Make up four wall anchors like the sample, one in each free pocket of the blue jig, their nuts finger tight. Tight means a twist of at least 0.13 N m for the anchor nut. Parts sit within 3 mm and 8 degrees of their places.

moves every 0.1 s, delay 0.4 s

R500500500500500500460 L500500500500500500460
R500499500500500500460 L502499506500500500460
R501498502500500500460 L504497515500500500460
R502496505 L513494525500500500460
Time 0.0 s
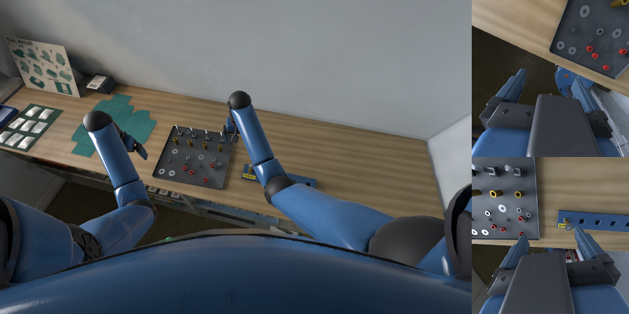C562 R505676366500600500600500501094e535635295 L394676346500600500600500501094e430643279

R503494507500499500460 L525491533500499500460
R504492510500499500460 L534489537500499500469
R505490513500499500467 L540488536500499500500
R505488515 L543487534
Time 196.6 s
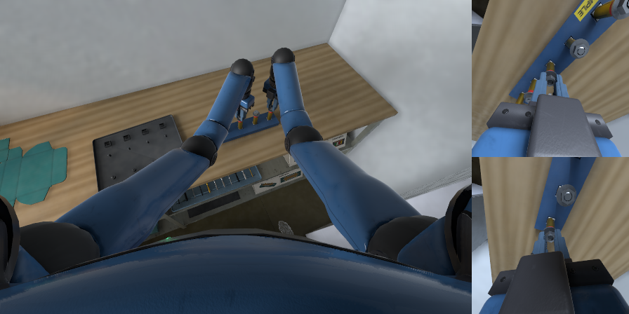C562 R543663402500600500422500563018e549612323 L507663388500600500422500563018e476613315

R500500500501557500500 L500499500500557500500
R500500500500557500500 L500499499500557500500
R500500500500557500500 L500499499500557500500
R500500500501557500500 L500499500499557500500
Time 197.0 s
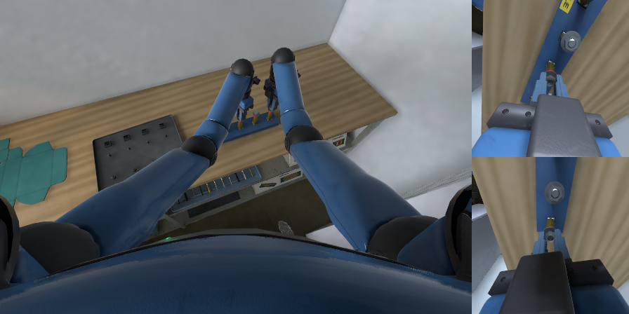C562 R543663402500600500460500591018e549612323 L507663388500600500459500591018e476613315

R500500500501557500500 L500499500499557500500
R501500500500557500500 L500499499499557500500
R501500500500557499500 L500499499500557500500
R501500500500557499500 L500499499499557500500
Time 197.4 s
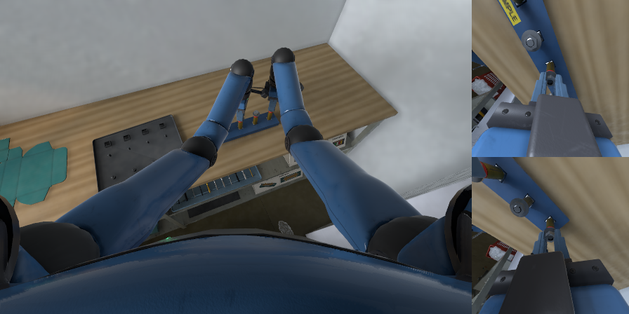C562 R542663402500600500544500590018e549612323 L507663388500600501544500590018e476613315

R501499499501557499500 L500499499499557500500
R501500500501557499500 L500499499500557500500
R501500500500557499500 L500499499500557500500
R500500499500557499500 L500499499500557501500
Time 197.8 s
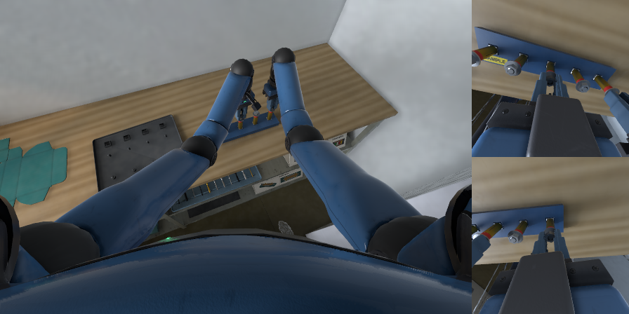C562 R542663402499600500594501534018e549611323 L507663388500600501594500535018e476613315

R501500499500557499500 L500499499499557501500
R501500499500557500500 L500499499499557501500
R501500499500557500500 L500499499500557500500
R501500499500557499500 L500499499500557500500
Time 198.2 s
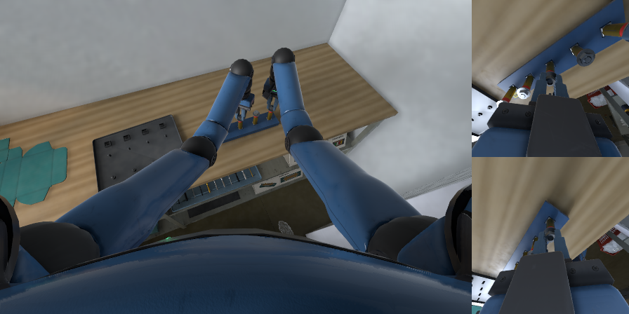C562 R542663402500600500581500441018e549612323 L507663389500600500581500441018e476613315

R500500500500557499500 L500499499500557500500
R500500500500557499500 L500499499500557500500
R500500500500557499500 L500499499499557500500
R501500500501557499500 L500499499499557501500
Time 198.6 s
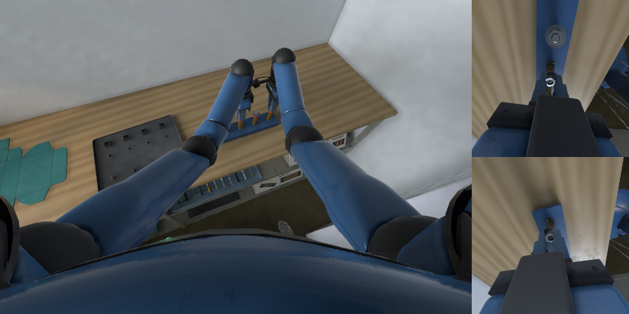C562 R542663402499600500518500402018e549612323 L507663388500600500518500402018e476613315

R501500500501553499500 L500499499500553500500
R501500499501533499500 L500499499500533500500
hold
R501499500500502500500
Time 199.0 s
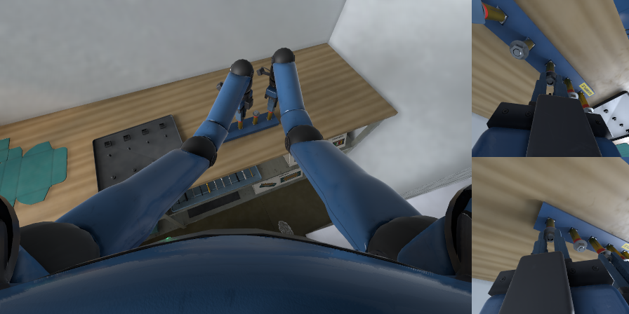C562 R542663402500600500428499431018e549611323 L507664388500600500428500430018e476613315

hold
hold
R500500500500500499512 L500499500500501500512
hold
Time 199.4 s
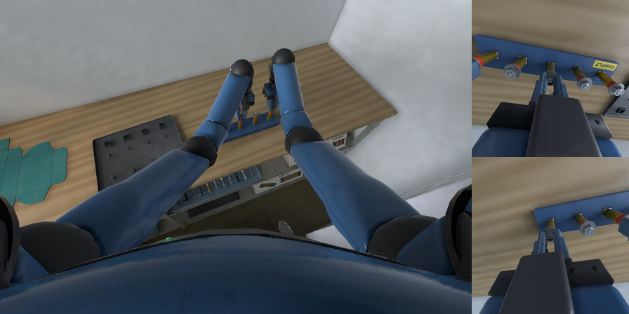C562 R542663402500600500407500464018e549612323 L507664388500600500407500464018e476613315

hold
hold
L500500499
R500499499
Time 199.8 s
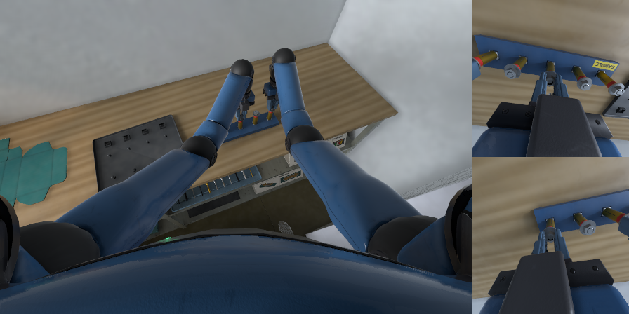C562 R542663402499600500406499465018e549611323 L507664388500600500406500465018e476613315

R500499499501495500500 L500500499500496500500
R500499500500475500500 L500499500500475500500
R500500500500455500500 L500499500500454500500
R500500500500445500500 L500500500500445500500
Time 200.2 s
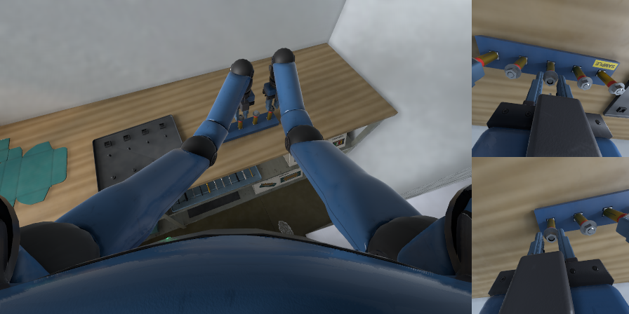C562 R543664402500600500406500465030e549611323 L507663388500600500406500465030e476613315

R500500499500443500500 L500500500500443500500
R499499500500443500500 L500500500500443500500
R500499500500443500500 L500499499500443500500
R500499499500443500500 L500499499500443500500
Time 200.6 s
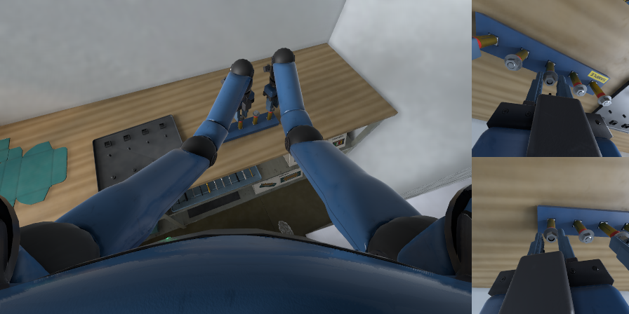C562 R543663402500600500433500426030e549612323 L507663388500600500433500426030e476613315

R500500499499443500500 L500500500500443500500
R500500500499443500500 L500500500500443500500
R500500500500443500500 L500500500500443500500
R500499500500443500500 L500500500500443500500
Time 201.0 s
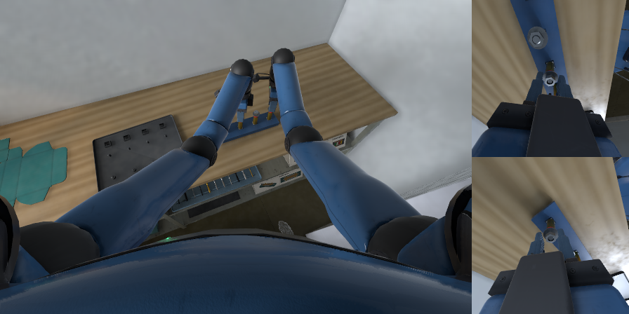C562 R543663402500600501514501401030e549612322 L507663388500600500514500401030e476613315

R500499500500443500500 L500499500500443500500
R500499500500443500500 L499499499500443500500
R500500499500443500500 L499500499500443500500
R500500499500443500500 L500500500500443500500
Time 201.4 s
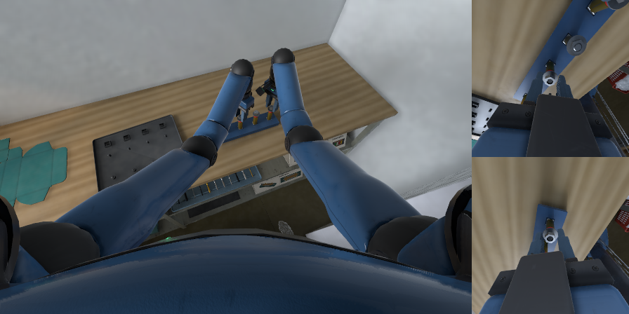C562 R543663402500600500585500447030e549612323 L507664388500600500585500447030e476613315

R500500500499443500500 L500499500500443500500
R500500500499443500500 L500499500500443500500
R500499500500444500500 L500500500500443500500
R500499499500443500500 L500500499501443500500
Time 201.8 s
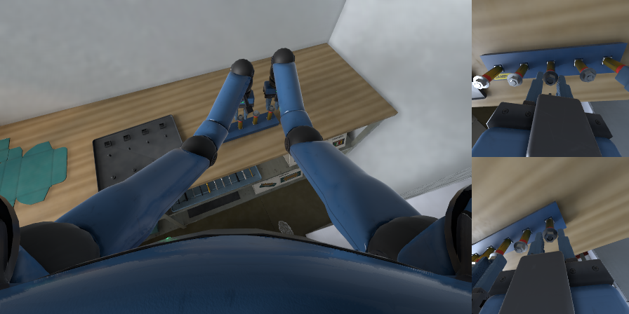C562 R543663402500600501598500520030e549612323 L507664388500600500598501520030e476613315

R500499499500443500500 L500500499501444500500
R500499500500443500500 L500500499500444500500
R500500500500443500500 L500499500500443500500
R500500500500443500500 L500499500500443500500
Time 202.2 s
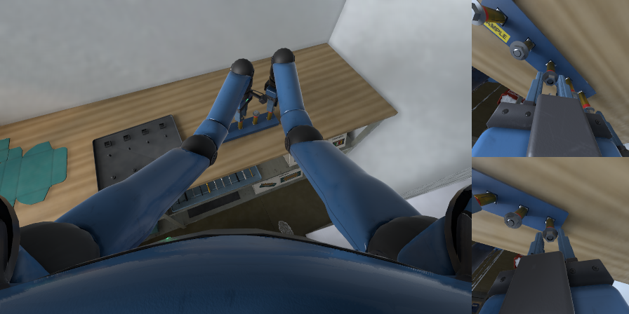C562 R543663402500600500548500588030e549612323 L507664388500600499547501588030e476612315

R500500500500447500470 L500500500500447500470
R500499500500467500500 L500500500500467500500
L500499500500488500500
hold
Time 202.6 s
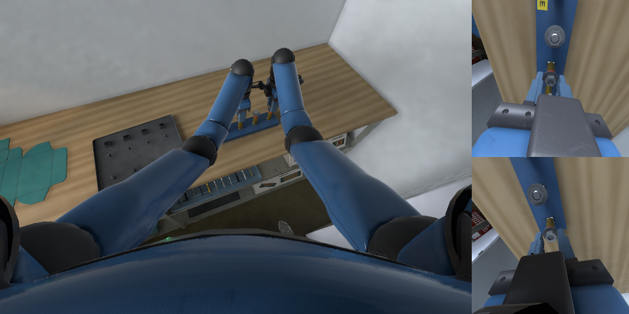C562 R543663402500600500453500588030e549612323 L507663388500600500453500588030e476612315

R500500499500500500500
hold
R500500500500504500500 L500500499500505500500
R500500500500524500500 L500500499500525500500
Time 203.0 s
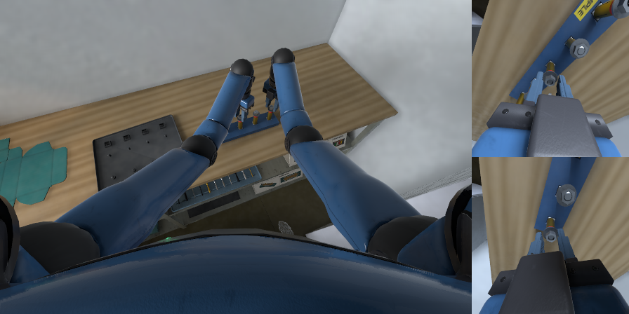C562 R543663402500600500423500563026e549612323 L507663388500600500422500563024e476612315

R500500499500546500500 L500500500500546500500
R500500499500555500500 L500500500500555500500
R500500500500557500500 L500500499500556500500
R500500500500557500500 L500500499500557500500
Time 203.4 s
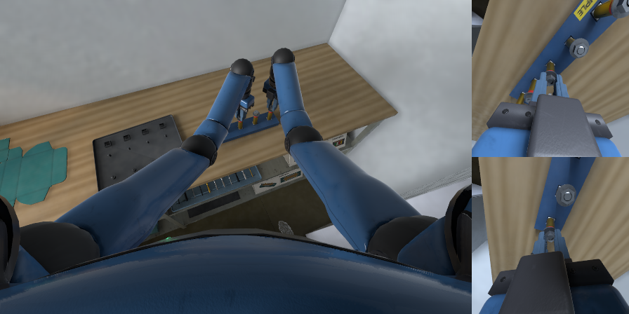C562 R543663402500600500427500569018e549612323 L507663388500600500428500569018e476612315

R500500500501557500500 L500500499499557500500
R500500500501557500500 L500500500499557500500
R500500500500557500500 L500500499499557500500
R500500500500557500500 L500500499499557500500
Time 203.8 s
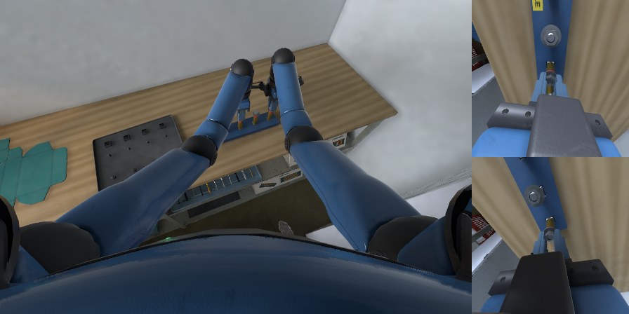C562 R542663402500600500502500600018e549611323 L507663388500600500502500600018e476613315

R501500500500557499500 L500500499499557500500
R501500500500557499500 L500500499499557500500
R501500500501557499500 L500500499499557500500
R501500500501557499500 L500500499499557500500
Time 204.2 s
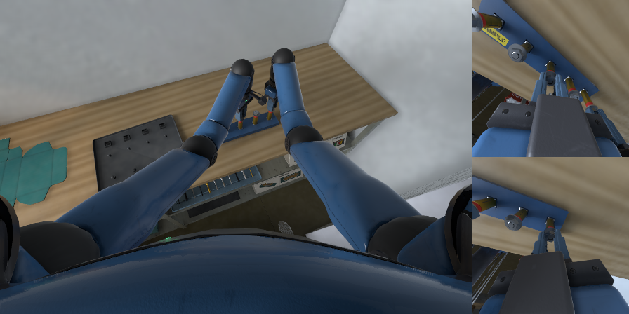C562 R542663402500600500578500563018e549612323 L507663389500600500578500563018e476613315

R501500500500557499500 L500500499499557500500
R501500500500557500500 L500500499500557500500
R501500500501557499500 L500500499500557500500
R501500500500557499500 L500500499500557500500
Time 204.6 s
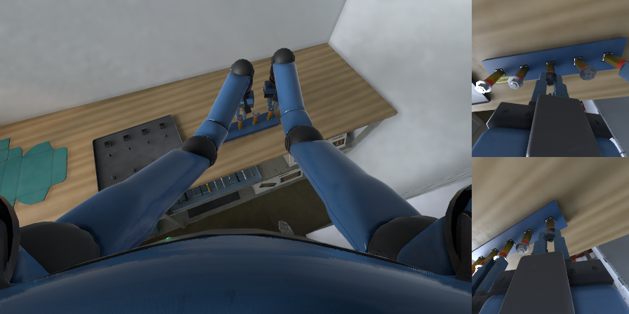C562 R542663402500600500598500481018e549612323 L507664389500600500598500481018e476613315

R501500500500557499500 L500500499499557500500
R501500500500557499500 L500500499499557501500
R500500499500557500500 L500500499500557500500
R500500499501557500500 L500500499500557500500
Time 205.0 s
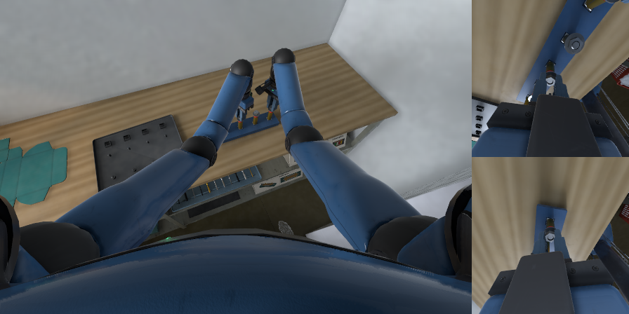C562 R542663402500600500548500413018e549612323 L507664388500600500548500413018e476613315

R500500500501557499500 L500500499499557500500
R500500500500557499500 L500500500499557500500
R501500500500553500500 L500500500500553500500
R501500500500533500500 L500500499500533500500
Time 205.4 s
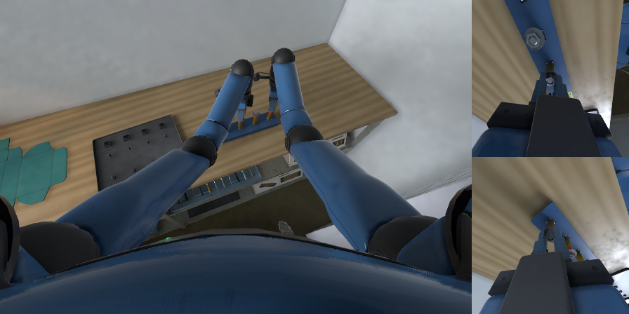C562 R542663402499600500464500407018e549612323 L507664388500600500464500407018e476613315

hold
hold
R500500500501500499500 L500500500
hold
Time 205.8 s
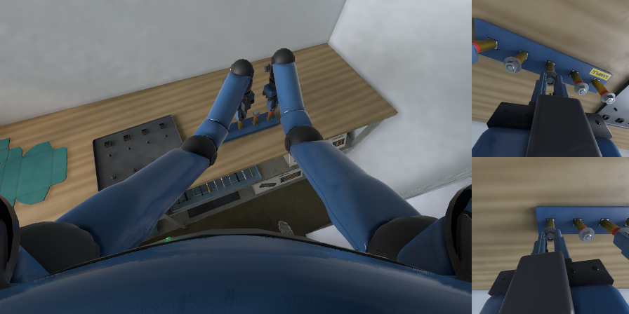C562 R543664402499600500408499461018e549612323 L507664388500600500408500461018e476613315

hold
R501500500500500500512 L500500500500500500512
hold
hold
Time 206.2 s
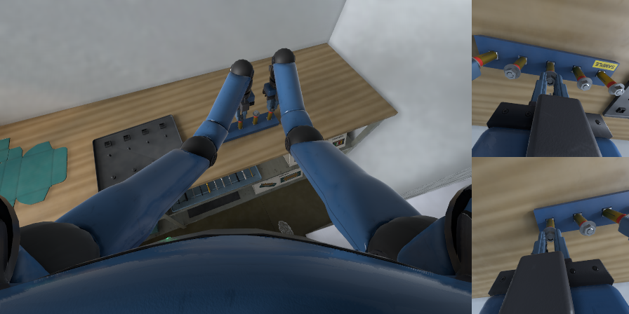C562 R542664402499600500407499464018e549612323 L507664388500600500407500464018e476613315

hold
R500500500500496499500 L500500499500496500500
R499500500500476499500 L500500499500476500500
R499499500500454500500 L500499500500455500500
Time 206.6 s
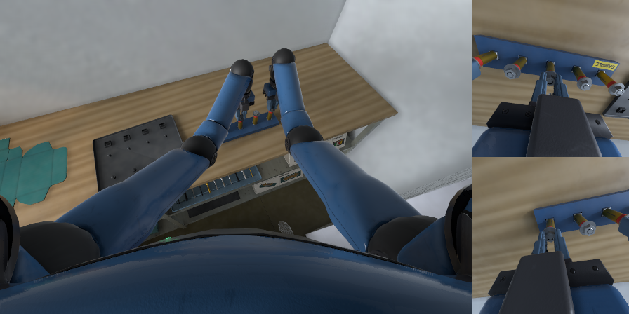C562 R543664402499600500407499464030e549612323 L507664388500600500407500464025e476613315

R500499500500445500500 L500499500500445500500
R500499500500444500500 L500500500500443500500
R500500499500443500500 L500500500500443500500
R500500499500443500500 L500499500500443500500
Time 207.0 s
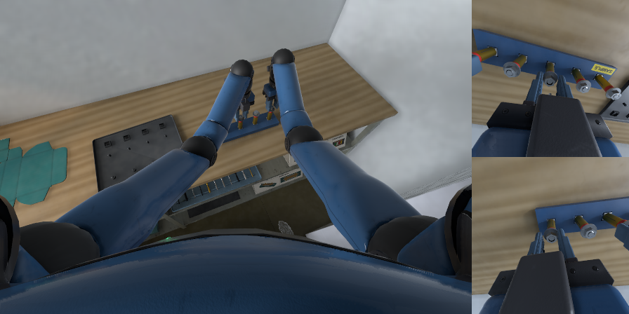C562 R542664402500600500419500442030e549612323 L507664388500600500419500442030e476613315

R500500499499443500500 L500499499500443500500
R500500500499443500500 L500500499500443500500
R500499500500443500500 L500500500500443500500
R500499500500443500500 L500499500500443500500
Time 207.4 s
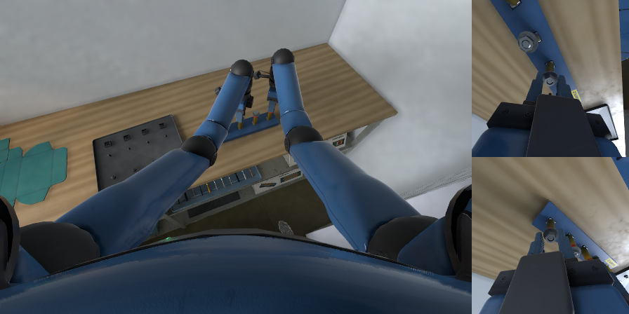C562 R542664402500600501492501400030e549612322 L507664388500600500492500400030e476613315

R500500500499443500500 L500499500500443500500
R500500500499443500500 L500500500500443500500
R500499500500443500500 L500500500500443500500
R500499499500443500500 L500500499500443500500
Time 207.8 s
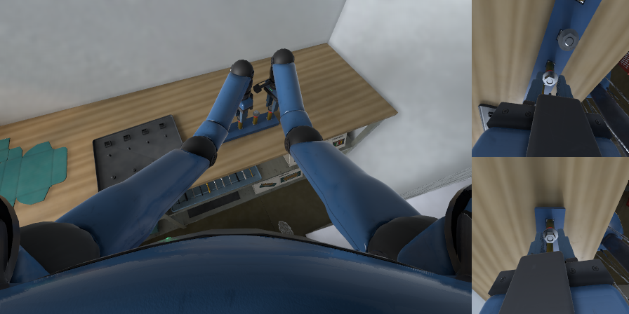C562 R542664402500600501571500430030e549612323 L507664388500600500571500430030e476613315

R500500499500443500500 L500499499500443500500
R500500500500443500500 L500499499500443500500
R500500500500443500500 L500500500500443500500
R500499500499443500500 L500500500500443500500
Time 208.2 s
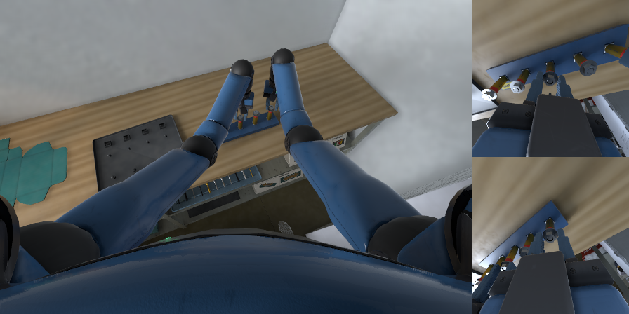C562 R542664402500600500600500498030e549612323 L507664388500600500600500499030e476613315

R500499499499443500500 L500500500500443500500
R500499500500443500500 L500499500500443500500
R500500500500443500500 L500499500500443500500
R500500500500443500500 L500499500501443500500
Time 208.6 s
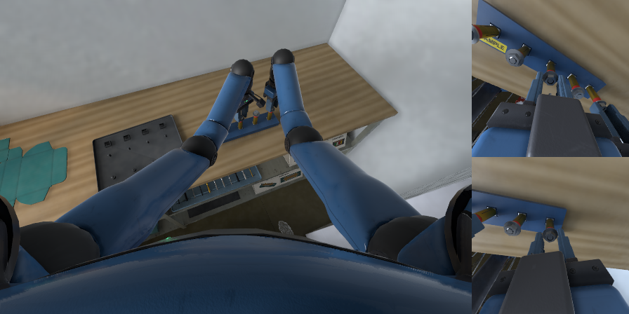C562 R542664402500600500557500582030e549612323 L507664388500600500557500582030e476612315

R500499499500443500500 L500500500501443500500
R500499499500447500470 L500500499500448500470
R500500500500467500500 L500500499500468500500
R500500500 L500500500500489500500
